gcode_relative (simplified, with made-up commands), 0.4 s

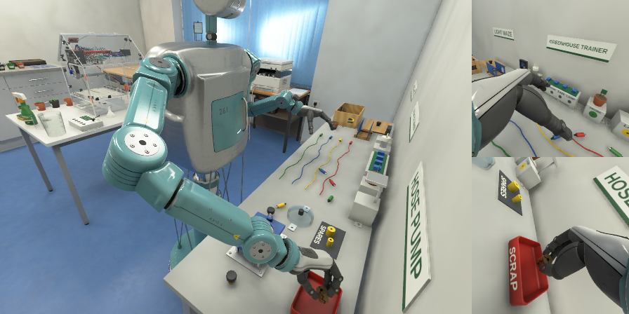R 593 -295 63, 42 -4 -91, 65 71 27, 16, tips 15 30 124, 24 61 125, 6 61 125. L 395 343 203, 66 -40 -63, -59 -80 -11, 96, tips 15 12 123, 21 -106 124, 4 -106 125. Base. Camera 572 -658 575, -46 74 -49, 83 55 4

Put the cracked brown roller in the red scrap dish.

T1 G91 G1 X0.9 Y0.3 Z-24.6 A0.0 B0.0 C0.0 S1.2
T1 M100 (thumb) -0.5 -1.1 0.5
